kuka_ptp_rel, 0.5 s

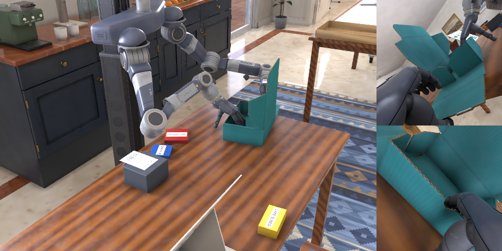R joints 45 51 -92 114 19 -85 54, 454 -106 775, 3 -7 -100, 99 12 2, 96, tips 15 -12 123, 21 106 124, 4 106 125, -12 107 122, -28 104 102. L joints 47 49 -61 50 123 -79 -99, 559 175 778, 20 -65 -73, -14 72 -68, 60, tips 15 -12 125, 21 -85 125, 4 -89 125, -12 -89 121, -27 -90 108. Torso joints 461. Base. Camera 820 -1569 1596, -31 82 -48, 94 34 -3

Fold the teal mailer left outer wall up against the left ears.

R: GRIP(88.4)
L: PTP_REL {A1 -0.85, A2 -4.07, A3 1.38, A4 7.54, A5 -0.50, A6 5.48, A7 4.60}
L: GRIP(68.9)
L: SET_thumb({thumb_x 0.0, thumb_y 4.3, thumb_z 0.1})
L: SET_index({index_x 0.0, index_y -2.4, index_z 0.0})
